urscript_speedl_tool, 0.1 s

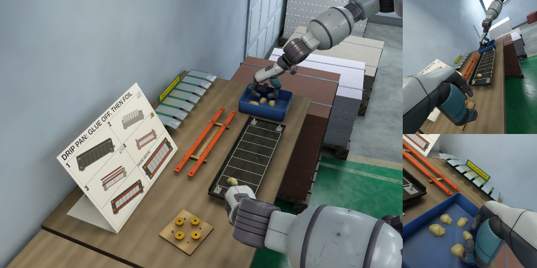R 274 935 1391, 4 100 -1, -97 4 24, 15, tips 24 33 133, 25 84 135, 9 55 89. L 96 799 609, -3 98 17, 19 17 -97, 34, tips 21 -31 153, 30 -85 155, 6 -85 154. Base. Camera 962, 0 64 77, 100 0 0

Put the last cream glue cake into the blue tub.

speedl(in_tool([0.000, 0.000, 0.000, 0.00, 0.00, 0.00]), a=5) # right
rq_move(221) # right
set_thumb([0.000, 0.000, 0.000]) # right
set_index([0.000, 0.000, 0.000]) # right
set_middle([0.000, 0.000, 0.000]) # right
speedl(in_tool([0.000, 0.000, 0.000, 0.00, 0.00, 0.00]), a=5) # left
rq_move(182) # left
set_thumb([0.000, 0.000, 0.000]) # left
set_index([0.000, 0.000, 0.000]) # left
set_middle([0.000, 0.000, 0.000]) # left
set_base([0.000, 0.000, 0.00])
